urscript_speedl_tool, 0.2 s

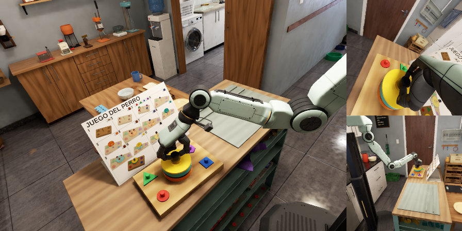R -70 578 506, 0 100 -1, -97 0 -26, 14, tips 22 33 128, 23 79 130, 8 53 77, -13 50 69. Base. Camera 1590, -8 59 80, 99 13 0

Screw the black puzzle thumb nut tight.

speedl(in_tool([-0.002, -0.001, 0.000, 0.03, -0.02, 1.24]), a=5)
rq_move(255)
set_thumb([0.000, 0.000, 0.000])
set_index([0.000, 0.000, 0.000])
set_middle([0.000, 0.000, 0.000])
set_ring([0.000, 0.006, -0.004])
set_base([0.000, 0.000, 0.00])
